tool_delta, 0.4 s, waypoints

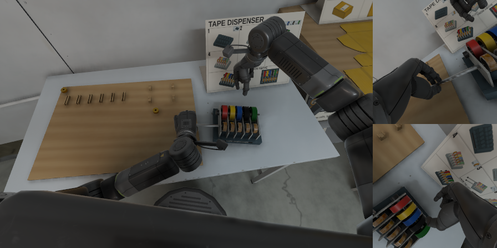R 210 486 436, 15 90 -42, -18 44 88, 29, tips 15 17 124, 15 78 126, 6 44 74, -10 40 66, -21 39 59. L 17 558 322, 6 92 39, 7 38 -92, 4, tips 15 -36 125, 25 -54 126, 5 -56 125, -10 -43 56, -22 -42 51. Base. Head 7 58. Camera 621, 0 87 50, 100 1 0

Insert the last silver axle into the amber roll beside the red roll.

R500500500500500500501t500500500i500500500m500500500r500500500l500500500 L514502500500500500496t506480493i497510496m500509496r500501500l500500500 B500500500 E499500
